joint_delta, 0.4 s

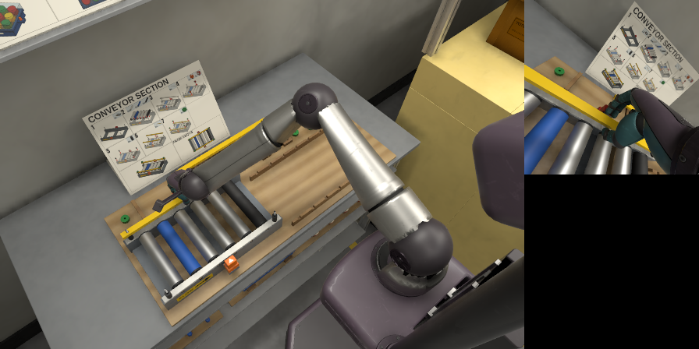R joints 3 74 50 83 65 -50 -81, 633 258 121, 3 0 -100, 100 -1 3, 26, tips 15 26 124, 24 67 125, 7 67 125, -10 40 66, -21 39 60. Torso joints 879. Base. Camera 8 420 1130, 44 -33 -83, -61 -79 -1

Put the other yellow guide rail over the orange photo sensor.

R518471511510530502471499t501501500i500499500m500501500r500500500l500500500 B500500500
